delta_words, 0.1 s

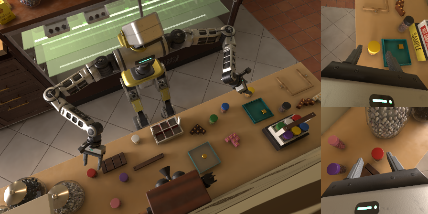R -427 1054 218, -22 70 -67, -96 -4 28, 68. L 455 1060 667, 71 70 11, 15 1 -99, 68. Base. Camera 1165, -6 89 46, 100 7 0

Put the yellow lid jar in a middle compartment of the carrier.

R left 14 down 4 near 7 tipnear 1 cw 4 tipright 2 L right 0
